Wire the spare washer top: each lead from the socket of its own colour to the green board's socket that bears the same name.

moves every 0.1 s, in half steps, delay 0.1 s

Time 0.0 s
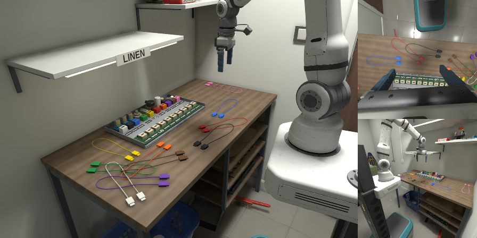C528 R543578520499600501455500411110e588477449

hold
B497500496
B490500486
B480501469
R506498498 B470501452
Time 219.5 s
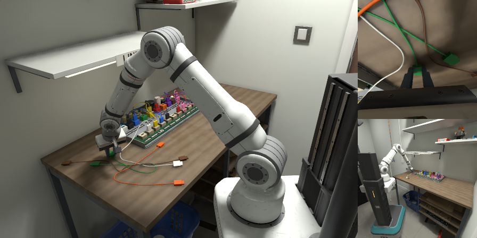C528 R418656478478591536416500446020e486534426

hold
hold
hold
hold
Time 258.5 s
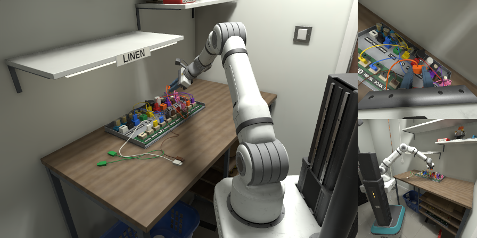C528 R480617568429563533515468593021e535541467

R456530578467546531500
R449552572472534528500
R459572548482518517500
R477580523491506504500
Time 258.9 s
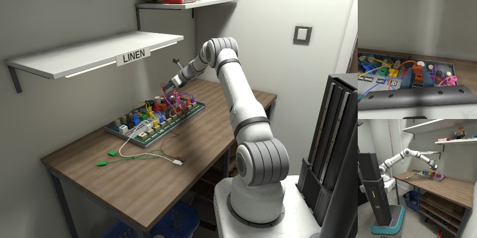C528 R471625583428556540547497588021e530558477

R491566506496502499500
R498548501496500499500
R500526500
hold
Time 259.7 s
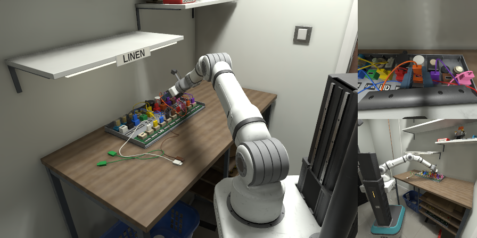C528 R469638585428557539548501588021e529566480

R495516503
R498518501
R501514498
R503508497
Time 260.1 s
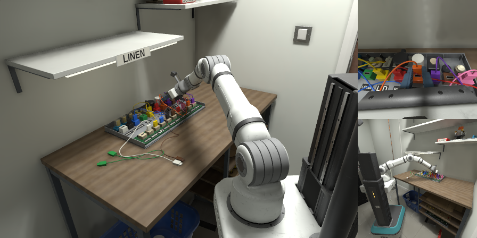C528 R468642586428557539548501587021e529568481

R508502492
R511502489
R507502494
R502502499
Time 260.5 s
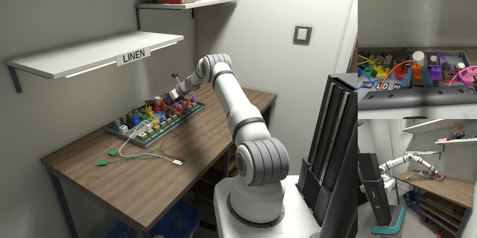C528 R469642585428557540549501587021e529566481

R501500502
R499500502
R499506502
R498514501
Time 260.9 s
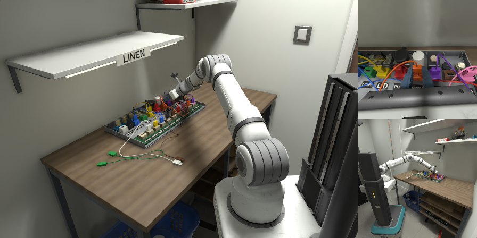C528 R469642585428558539548501588021e529567481

R498522501
R498530501
R498538501
R498546501
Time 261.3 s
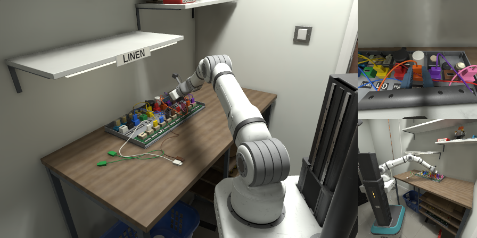C528 R470642585427555540549501587021e529568481

R498548501
R496544501
R496532501
R496520501
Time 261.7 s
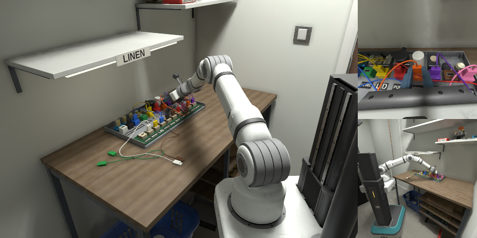C528 R470642585426554541549500587021e530568481

R496516501
R498516501
hold
hold
R498506501499506498500
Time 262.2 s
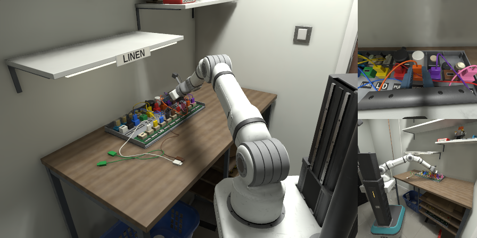C528 R470642585428556540549501587021e529567481

R498498501499510498500
R498496501
R500496500500502500500
R500496500
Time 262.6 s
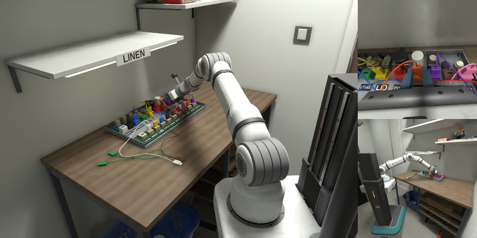C528 R469642585430557543553501585021e529565480

hold
hold
R498500501500502500500
R498502501
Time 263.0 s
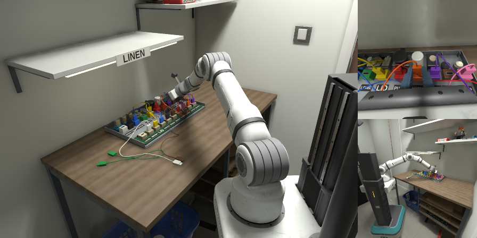C528 R469642585430557543553501585021e529564480

R498504501
R500506500
R500508500
R500512500
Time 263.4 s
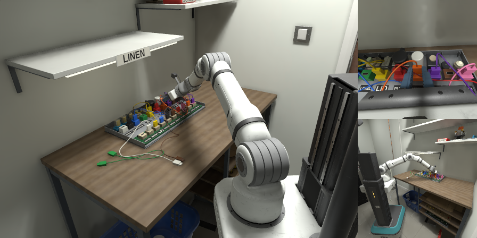C528 R469642585430557544553501585021e528565480

R500520500
R500526500
R500532500
R498538501
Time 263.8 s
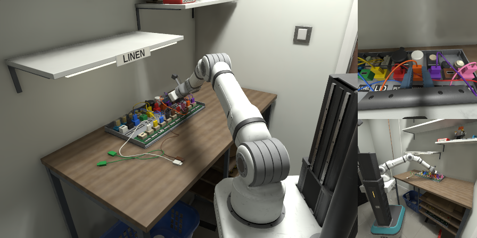C528 R469643585429555544553500585021e528566480

R498536501
R498530501
R498516501
R498504501
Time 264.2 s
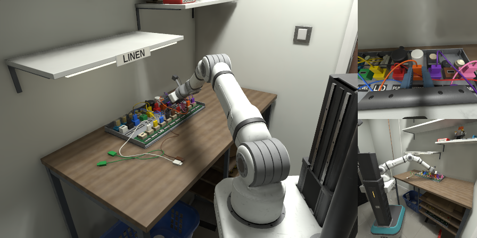C528 R469644585429555545554500584021e528567481

R498500501
hold
hold
R500514500
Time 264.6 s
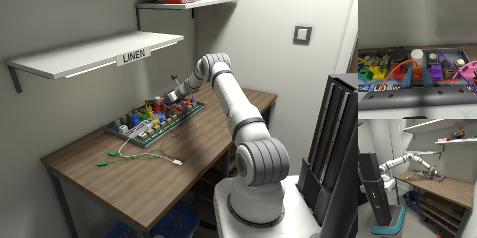C528 R469644585431557544554500584021e528566480

R500526500
R498534501
R498542501
hold
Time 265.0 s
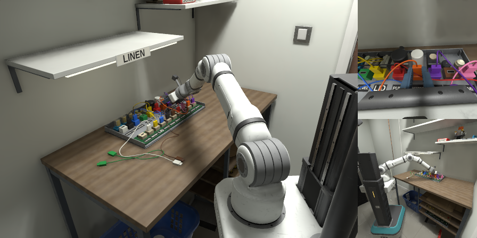C528 R469644585429554545554500584021e528567481

R498540501
R498522501
R498504501
R498500501
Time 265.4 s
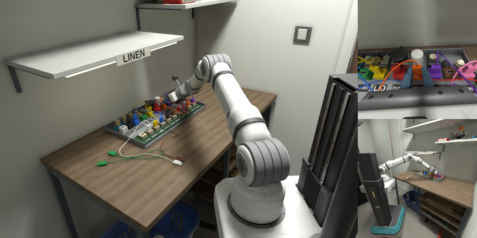C528 R469644585430556545554500584021e528566480

hold
hold
hold
R498500501500498500510
hold
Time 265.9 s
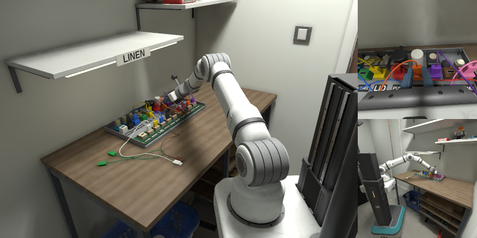C528 R469644585431557544554500584021e528566480

hold
hold
R504496499
R514486492498502501500
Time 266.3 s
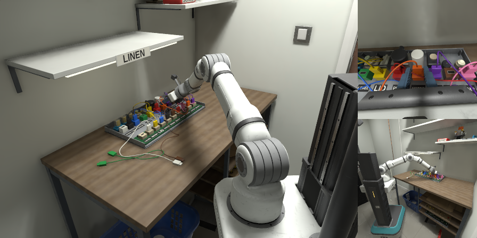C528 R469644585430557544553500585031e528566480

R526470483498504499500
R539448475498506499500
R544432470
R535422452498502501500
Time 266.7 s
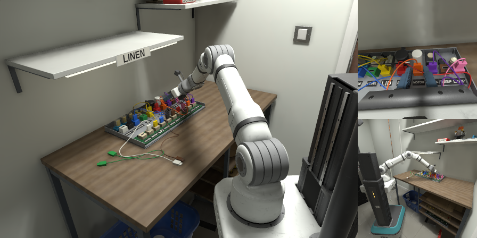C528 R477634580432558545556501583031e532553475

R519422431496500499500
R512446406487498497500
R513478385480496495500
R518496373471494491500
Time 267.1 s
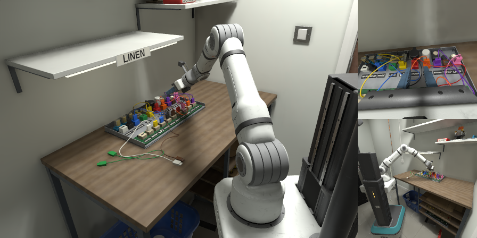C528 R480623564432561542556506583031e534539465

R524502370466492488500
R527504369460490484500
R532506370457490478500
R534508369455490471500
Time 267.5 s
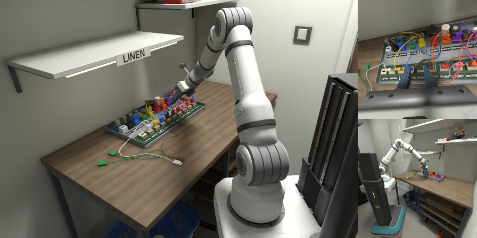C528 R486623533439577518553523582031e537523449

R535510367455490462500
R535510367458490451500
R536510369462490444500
R532514370469488436500
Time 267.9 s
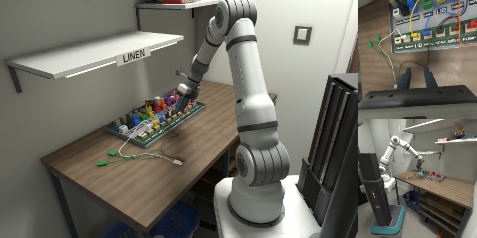C528 R494625505467594489557529577031e534517439

R530518372476484432500
R521522377484480432500
R510526382488476433500
R492536390494468438500
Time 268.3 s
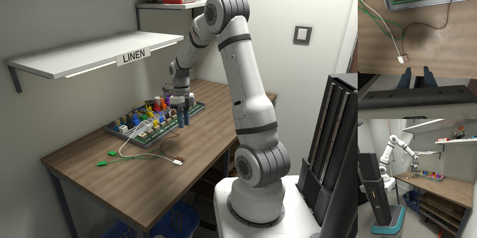C528 R498629481510596476557514581031e528515432

R475544405496464445500
R465550429498468459500
R463554452495474474500
R472548474494484487500
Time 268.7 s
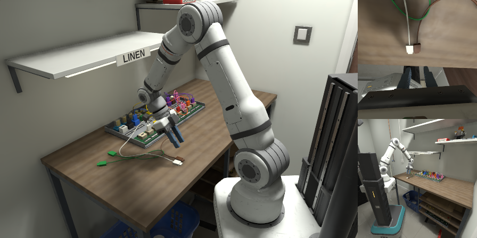C528 R492639463549585480539499592031e510519430

R482538488494494493500
R493520496497498497500
hold
hold
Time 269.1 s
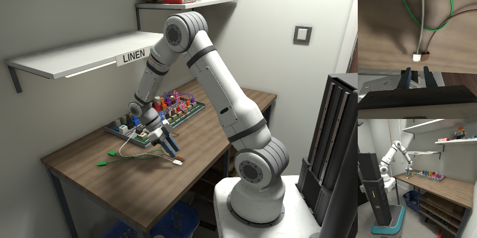C528 R489645460554582481534500594031e501526432

hold
R514510492500502500503
R527520485
R533528483
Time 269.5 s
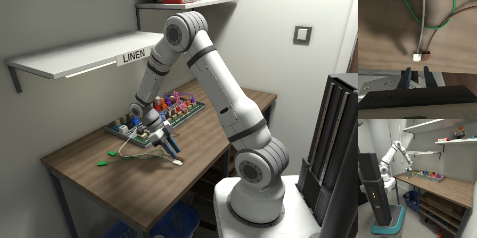C528 R492648458554582480535500594033e501526432

R529534486500502500500
R520536489
R507534496
R489520507
